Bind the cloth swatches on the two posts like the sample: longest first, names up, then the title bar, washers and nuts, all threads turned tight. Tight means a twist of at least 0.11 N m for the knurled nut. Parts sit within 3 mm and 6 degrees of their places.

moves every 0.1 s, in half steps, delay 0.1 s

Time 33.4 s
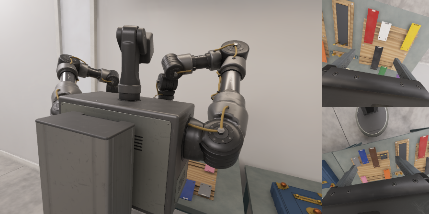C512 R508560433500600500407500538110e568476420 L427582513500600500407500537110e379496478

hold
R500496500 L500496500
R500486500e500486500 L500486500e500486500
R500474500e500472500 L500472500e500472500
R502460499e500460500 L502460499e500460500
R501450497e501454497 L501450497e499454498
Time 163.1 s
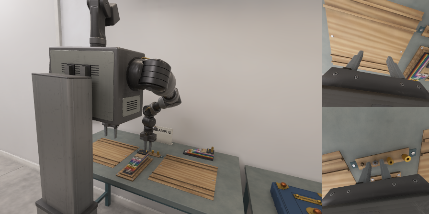C512 R485637533500600500593500463025e517532496 L420613532500600500593500463068e374513559

hold
hold
hold
R500500500500500500482
hold
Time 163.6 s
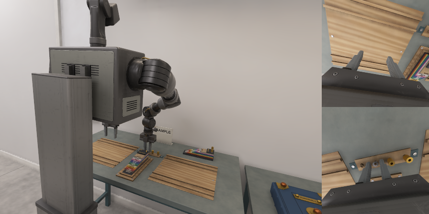C512 R485637534500600500593500463025e517532496 L420613532500600500593500463068e374513559

hold
hold
R501490497
R499472496
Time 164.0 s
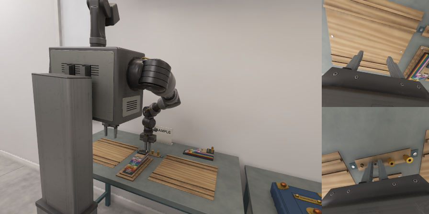C512 R485637534500600500593500463015e517532496 L420613532500600500593500463068e374513559

R501448487e531458506
R499426470
R501416448
R500418432
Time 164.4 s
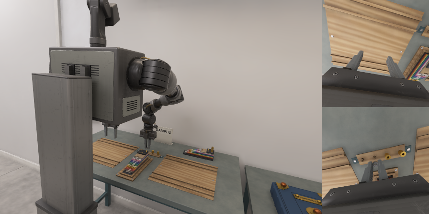C512 R485628531501600501593500463015e523525496 L419613532500600500593500463068e374514559

R498434419
R498454412
R498474419
R499488438
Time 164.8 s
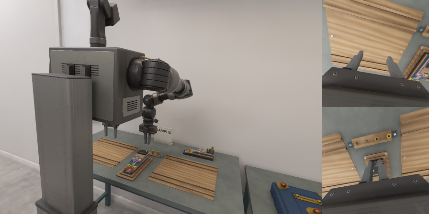C512 R485614514500600501593500463015e536517493 L420613531500600500593500463068e374513559

R498502458
R500512478
R500514493
R502510499
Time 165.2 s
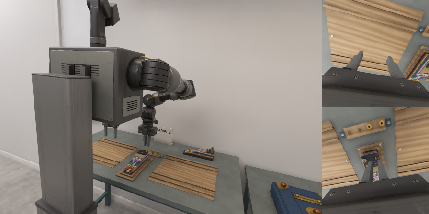C512 R485614506500600500593500463015e538519492 L419613532500600500593500463068e374513559

hold
hold
hold
R499510498
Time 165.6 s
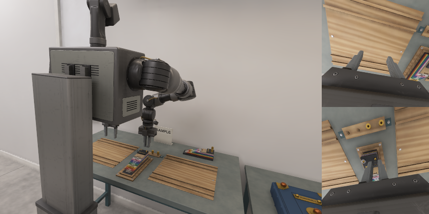C512 R486615506500600500593500463015e538519492 L420613532500600500593500463068e374513559

R498522501
R498530501
R500528500
R501524497
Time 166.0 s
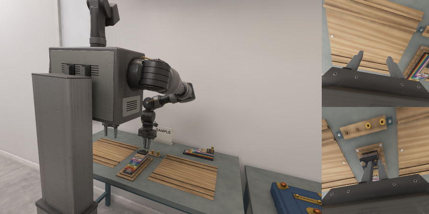C512 R485620506500600500593500463015e537523491 L420613532500600500593500463068e374513559

R500518500
R500514500
R500512500500500500510
Re498500501
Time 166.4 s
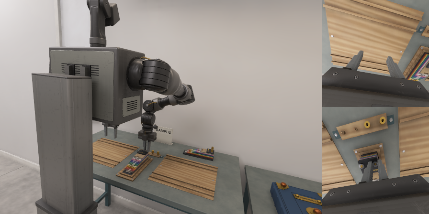C512 R485623506500600500593500463015e536525491 L420613532500600500593500463068e374513559

hold
R500500500
R499498498
R500482500500498500500
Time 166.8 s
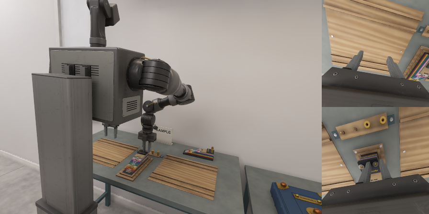C512 R485624506500600500593500463025e536525491 L420613532500600500593500463068e374514559

R501468504500494500500
R506466513500480500500
R510476525500460500500
R518488541500432500500
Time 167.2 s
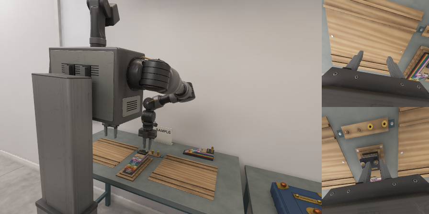C512 R486618508500600500596500472025e537521492 L420613532500600500593500463068e374513559

R523496555500410500500e492462513
R527500561500398500500e484462516
R528502566500392500500e480462516
R525512562500394500500
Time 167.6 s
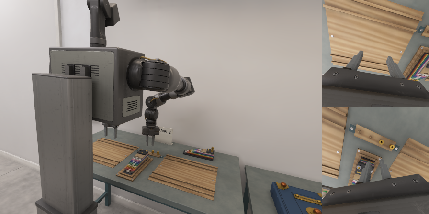C512 R491618521500600500591500542025e534513495 L420613532500600500593500463068e374513559

R524522556500406500500e477500509
R519534543500428500500e481524503
R514538527500450500500e482530502
R506528513500474500500
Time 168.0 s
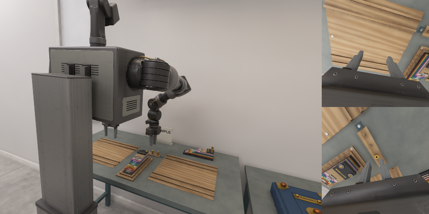C512 R495623529500600500560500580025e530514497 L419613532500600500593500463068e374513559

R502508506501490502500
hold
hold
hold
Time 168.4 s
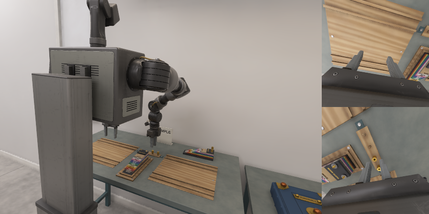C512 R495625530500600500554500584025e529516497 L419613532500600500593500463068e374514559

R499516496e503520493
R499532491e500538493
R499544491e494546492
R501546497e488540493
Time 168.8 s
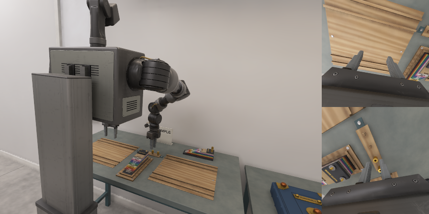C512 R495629529500600500554500584025e529520496 L419613532500600500593500463068e374513559

R497536499e488530496
R497524499
hold
R502504499500500500482
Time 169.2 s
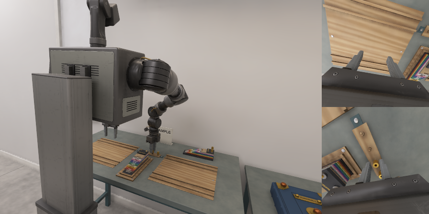C512 R495636529500600500554500584025e527526495 L419613532500600500593500463068e374514559

R502500499
hold
hold
hold
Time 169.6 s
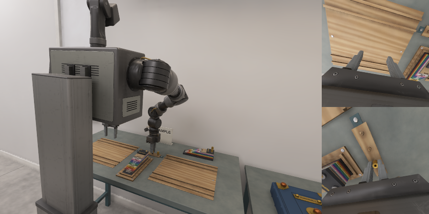C512 R495636529500600500554500584014e527526495 L420613532500600500593500463068e374514559

hold
R500496500
R499482498500498500500
R497460495500492500500
R488434489500476500500
R479412480500456500500
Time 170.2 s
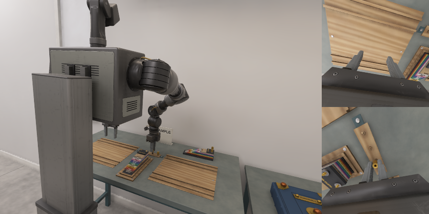C512 R495632529500600500552500585014e528523495 L420613532500600500593500463068e374514559

R467408469500432500500
R457418459499412498500
R451444453499398498500
R449470450500392500500
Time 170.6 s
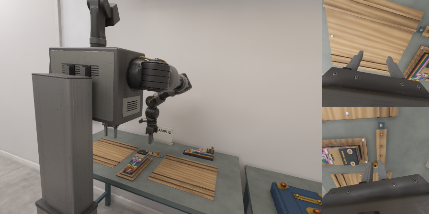C512 R488614522500600501503499600014e529505498 L420613531500600500593500463068e374514559

R449490450498394501500
R454496454498402501500
R464500464499422498500
R474500476500444500500
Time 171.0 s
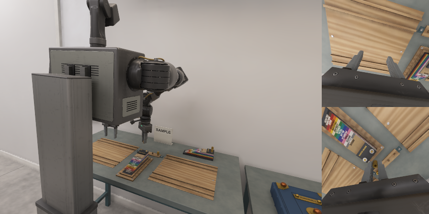C512 R478611513500600500437500578014e522500501 L420613532500600500593500463068e374514559

R485508486500468500500
R496514493500486500500
hold
R500504500
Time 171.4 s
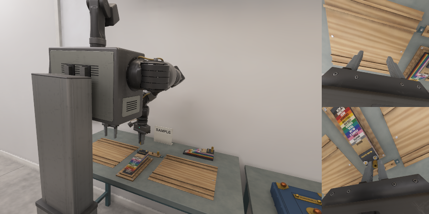C512 R476613510500600500422500563014e520501501 L419613532500600500593500463068e374514559

R500500500
hold
hold
R500510500500484500500
R501520502500468500500
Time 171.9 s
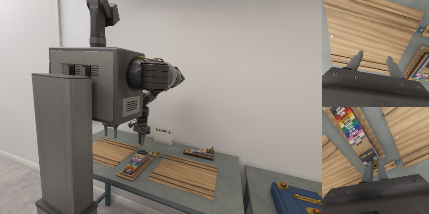C512 R476614510500600500421500561014e519502501 L419613532500600500593500463068e374514559

R500526500500460500500
R500526500500462500500
R499522498500474500500
R502516499500486500500
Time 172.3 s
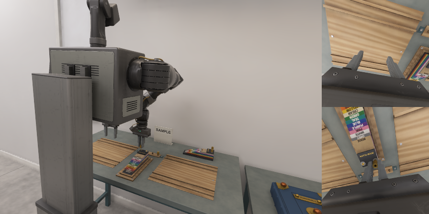C512 R476619510500600500408500539014e517505502 L419613532500600500593500463068e374514559

R502510499
R500508500500506500500
R499504498498546501500e519530492
R499502498500590500500
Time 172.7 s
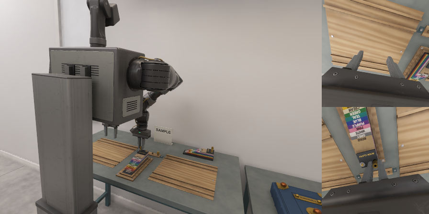C512 R476620510501600500412500547014e518507501 L420613532500600500593500463068e374513559

R499502498501616502500
R499502498501620502500
R499502498500622500500
R499502498500622500500
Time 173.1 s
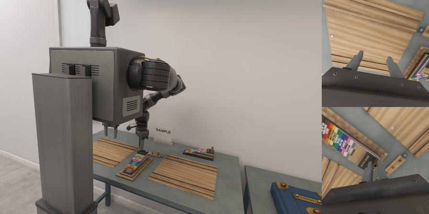C512 R476621510501600500473500596014e523514499 L420613532500600500593500463068e374514559

R499502498501622502500
R499502498501622502500
R499502498500622500500
R499502498500622500500e509522492
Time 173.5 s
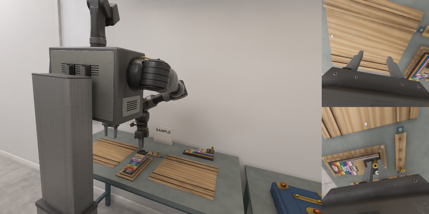C512 R476621510501600500553500585014e526521496 L420613532500600500593500463068e374513559

R499502498501622502500
R499502498500622500500
R499502498500622500500
R499502498500622500500e506518491
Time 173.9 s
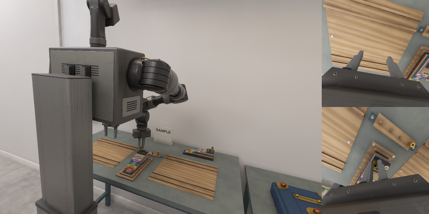C512 R476621510500600500596500527014e528524495 L419613532500600500593500463068e374514559

R499502498501620502500e500498500
R499502498500620500500e500498500
R499502498500622500500e500500500
R499502498500622500500e502504499
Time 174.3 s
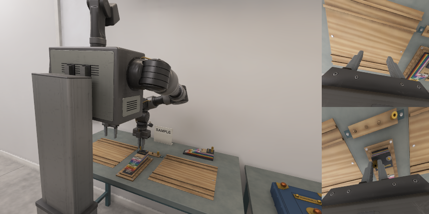C512 R476621510500600500579500439014e528526494 L419613532500600500593500463068e374513559

R499502498500622500500e500500500
R499502498500620500500e500500500
R499502498500620500500e500498500
R499502498500620500500e502502499
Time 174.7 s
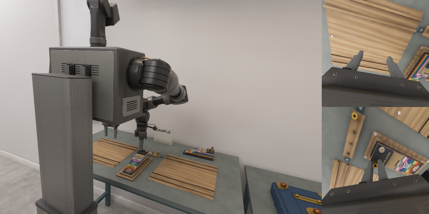C512 R476621510500600500518500402014e528526494 L420613532500600500593500463068e374513559

R499502498500620500500e501508497
R499502498500622500500e502502499
R499502498500622500500e502502499
R499502498500622500500e500500500
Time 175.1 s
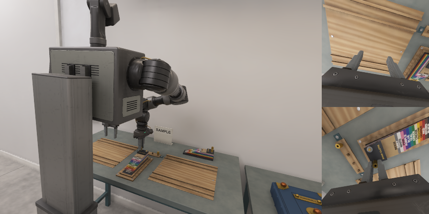C512 R476621510500600500431500428014e528526494 L420613532500600500593500463068e374514559

R499502498500622500500e502508496
R501502497500612500500
R501502497500574500500
R501502497500532500500
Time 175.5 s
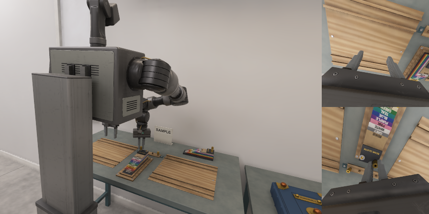C512 R476621510500600500401500487014e528528493 L420613532500600500593500463068e374513559

hold
hold
R499502498500452500510
R499502498500406500507e495476511
